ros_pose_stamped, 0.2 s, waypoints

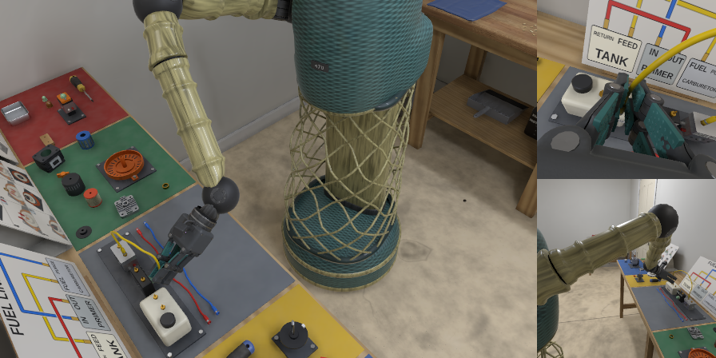R 960 16 132, 82 -21 -53, -26 -96 -2, 8. Camera 1274 617 1039, -55 -44 -71, -56 82 -8
pose: {position: {x: 0.9600, y: 0.0164, z: 0.1318}, orientation: {x: 0.865, y: -0.120, z: 0.483, w: 0.057}}
gripper: {position: 0.0079}

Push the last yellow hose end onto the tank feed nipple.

pose: {position: {x: 0.9874, y: 0.0086, z: 0.1286}, orientation: {x: 0.864, y: -0.084, z: 0.495, w: 0.048}}
gripper: {position: 0.0000}
